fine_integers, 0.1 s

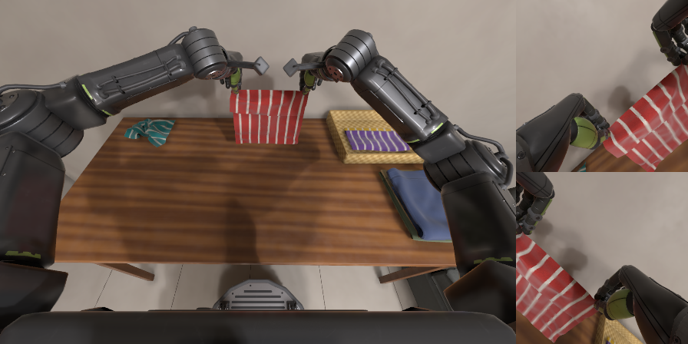R 637 -139 1071, 36 -1 -93, 92 14 36, 0, tips 15 39 125, 21 51 126, 5 50 126, -13 47 122, -27 49 109. L 639 62 1074, 37 -1 -93, -92 17 -36, 0, tips 15 -37 125, 20 -50 125, 4 -48 125, -13 -47 122, -28 -49 109. Base. Head 0 52. Camera 99 -1 1355, 61 0 -79, 0 -100 0
63662,-13922,107114,18562,21432,3417,0,1461,3883,12465,2053,5122,12569,452,5022,12562,-1273,4671,12198,-2713,4878,10915,63884,6239,107422,-18302,21699,-3595,0,1479,-3731,12473,1986,-4981,12534,390,-4824,12525,-1285,-4728,12172,-2786,-4896,10939,0,0,0,-1,9060

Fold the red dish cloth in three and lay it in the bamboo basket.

63674,-13870,107114,18556,21431,3407,0,1712,5792,11702,2006,3944,12138,478,4517,12322,-1271,4718,12196,-2750,4955,10913,63897,6294,107408,-18304,21697,-3592,0,1722,-5725,11734,1945,-3887,12156,447,-4365,12301,-1284,-4800,12170,-2765,-4972,10937,85,-5976,-2,19,9049
